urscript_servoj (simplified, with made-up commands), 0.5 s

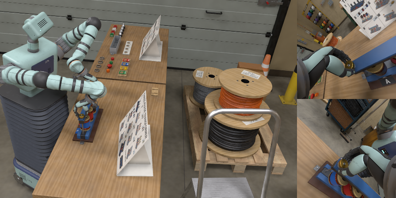R joints 114 31 -109 52 -109 149 -48, 535 -146 998, 0 0 -100, -91 -41 0, 27, tips 13 20 105, 20 59 106, 6 59 106. L joints 137 43 -113 126 117 -94 171, 421 95 999, 0 0 -100, -77 -64 0, 26, tips 13 -19 105, 20 -58 106, 6 -58 106. Torso joints 215. Base. Camera 1469 -1170 2085, -37 73 -58, 87 49 6
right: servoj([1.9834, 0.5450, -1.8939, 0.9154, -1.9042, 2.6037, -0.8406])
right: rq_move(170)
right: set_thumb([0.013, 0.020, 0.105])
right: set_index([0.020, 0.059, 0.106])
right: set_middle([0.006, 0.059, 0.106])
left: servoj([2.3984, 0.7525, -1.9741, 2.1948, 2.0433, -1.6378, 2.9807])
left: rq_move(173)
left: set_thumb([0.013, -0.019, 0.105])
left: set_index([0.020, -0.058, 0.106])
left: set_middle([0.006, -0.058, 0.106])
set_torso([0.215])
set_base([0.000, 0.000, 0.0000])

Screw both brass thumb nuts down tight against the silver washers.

right: servoj([1.8269, 0.6519, -1.5981, 0.8832, -1.7851, 2.5124, -0.1669])
right: rq_move(228)
right: set_thumb([0.014, 0.034, 0.101])
right: set_index([0.019, 0.050, 0.104])
right: set_middle([0.006, 0.050, 0.103])
left: servoj([2.2050, 1.0189, -1.8238, 2.3709, 1.6036, -1.4777, 2.3920])
left: rq_move(230)
left: set_thumb([0.014, -0.038, 0.100])
left: set_index([0.019, -0.047, 0.103])
left: set_middle([0.005, -0.050, 0.102])
set_base([0.000, 0.000, 0.0001])
